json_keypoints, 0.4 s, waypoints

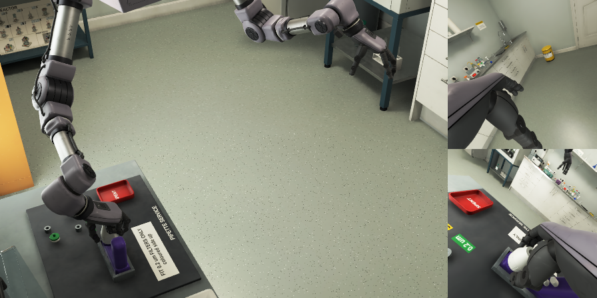R 422 -459 850, -1 -1 -100, 15 99 -2, 50, tips 15 15 124, 24 80 125, 5 79 125, -12 41 60, -27 39 54. L 576 429 1061, 13 -4 -99, -86 -50 -9, 96, tips 15 12 123, 26 -105 124, 5 -106 125, -16 -106 122, -40 -102 103. Base. Camera 1515 -968 1990, -61 52 -60, 66 75 -2
{"right": {"points": [422.8, -457.5, 969.7, 416.7, -493.7, 850.2, 427.2, -424.7, 849.1], "thumb": [15.1, 14.6, 123.9], "index": [23.5, 80.2, 125.0], "middle": [5.0, 78.6, 125.5], "ring": [-11.5, 40.8, 59.8], "little": [-27.4, 39.0, 54.0]}, "left": {"points": [561.0, 433.5, 1179.7, 526.3, 400.0, 1055.5, 626.3, 457.9, 1066.1], "thumb": [15.0, 12.0, 123.1], "index": [25.9, -105.4, 124.4], "middle": [5.0, -106.2, 125.3], "ring": [-16.1, -106.3, 121.7], "little": [-39.7, -102.0, 103.2]}, "base": [0.0, 0.0, 0.000]}

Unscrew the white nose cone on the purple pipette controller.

{"right": {"points": [422.0, -457.4, 969.3, 392.6, -475.1, 849.6, 449.8, -440.8, 849.1], "thumb": [15.2, 15.5, 124.4], "index": [23.3, 78.0, 125.4], "middle": [5.0, 77.6, 125.5], "ring": [-11.5, 40.4, 65.3], "little": [-27.3, 37.6, 59.6]}, "left": {"points": [561.3, 433.3, 1179.6, 526.7, 400.0, 1055.3, 626.7, 458.0, 1066.1]}, "base": [0.0, -0.1, 0.000]}
